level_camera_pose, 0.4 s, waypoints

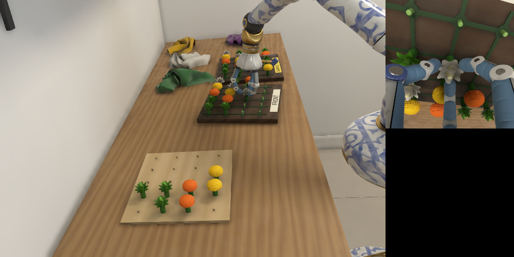R 131 604 1449, -15 99 1, -52 -7 -85, 30, tips 0 -22 145, 20 12 145, -20 12 146. Base. Camera 663, -5 45 89, 99 11 0
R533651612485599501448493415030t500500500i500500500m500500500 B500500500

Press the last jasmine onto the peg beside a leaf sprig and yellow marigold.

R533650612486599500448493415015t500512495i483490492m518490491
